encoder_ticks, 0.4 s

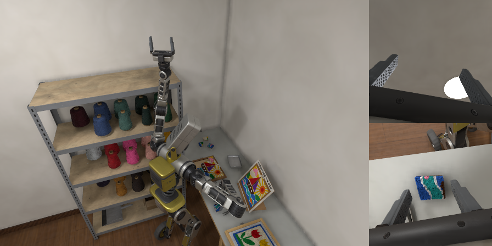R joints 92 88 -127 139 -105 72 -112, 192 -297 44, -22 6 -97, 28 96 0, 70. L joints 165 2 -51 23 118 14 75, 111 142 1155, -8 -5 100, -58 81 -1, 110. Torso joints 422. Base. Camera -604 -904 1473, 52 63 -58, 76 -65 -3
3093,3050,605,3628,856,2871,779,70,3926,2068,1467,2308,3390,2208,2903,110,422,0,0,2048

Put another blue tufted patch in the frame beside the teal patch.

3065,3030,591,3602,833,2829,781,66,3926,2069,1468,2308,3390,2208,2902,110,422,0,0,2048
